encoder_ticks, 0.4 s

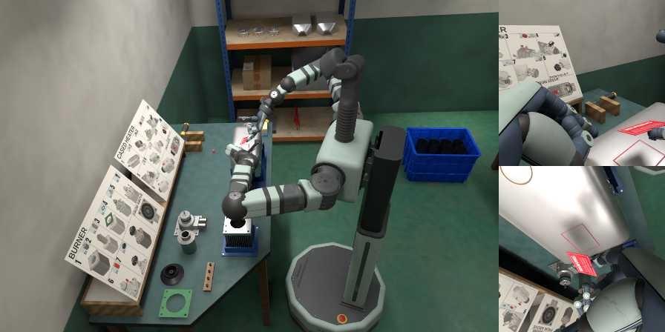R joints 136 57 49 124 23 -8 146, 511 -115 1074, 82 56 -11, -36 36 -86, 65, tips 12 -10 103, 14 98 99, 5 36 62, -8 34 55. L joints 97 41 76 123 15 39 -18, 508 -32 1028, 18 -79 -59, -97 -5 -23, 0, tips 18 -37 68, 14 -41 105, 5 -37 62, -8 -34 55. Torso joints 717. Base. Camera -80 1054 2060, 32 -66 -68, -92 -38 -7
3597,2696,2604,3461,2312,1956,3712,65,12,-10,103,14,98,99,5,36,62,-8,34,55,3157,2514,2913,3448,2215,2496,1839,0,18,-37,68,14,-41,105,5,-37,62,-8,-34,55,717,0,0,2048

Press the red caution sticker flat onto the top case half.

3611,2694,2611,3457,2320,1944,3723,65,12,-10,103,14,98,99,5,36,62,-8,34,55,3157,2515,2913,3448,2215,2495,1839,0,18,-37,68,14,-40,105,5,-37,62,-8,-34,55,717,0,0,2048
